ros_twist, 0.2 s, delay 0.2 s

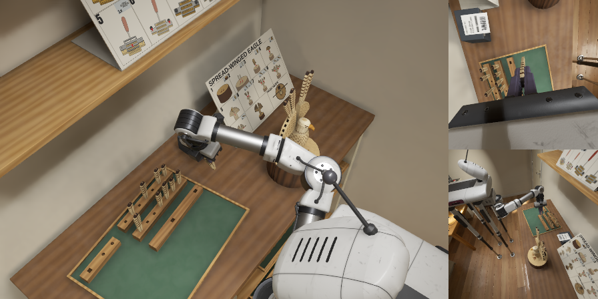R 678 -281 1148, 1 -31 -95, -100 -8 2, 6. Base. Camera 123 341 2209, 39 -49 -78, -79 -61 -1

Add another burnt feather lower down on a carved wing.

twist: {linear: {x: -0.164, y: -0.233, z: 0.128}, angular: {x: -0.31, y: -0.02, z: -0.04}}
gripper: {position: 0.000}
cmd_vel: {linear: {x: 0.000, y: 0.000}, angular: {z: 0.00}}
